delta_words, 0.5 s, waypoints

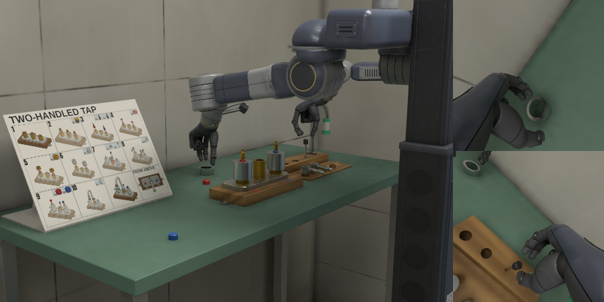R 270 366 2066, 0 100 0, -86 0 51, 28, tips 15 25 125, 24 68 126, 6 68 125, -10 40 66, -21 39 59. L -59 432 1948, 1 100 -1, 41 -1 -91, 63, tips 15 -8 124, 24 -86 125, 7 -86 125, -10 -40 66, -21 -39 60. Base. Camera 487, 0 20 98, 100 0 0

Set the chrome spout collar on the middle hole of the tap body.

R up 1 near 1 tipaway 0 open 1t500500500i500500500m500500500r500500500l500500500 L left 8 down 10 away 16 tipaway 0 open 1t500500500i500500500m500500500r500500499l500500500 B500500500
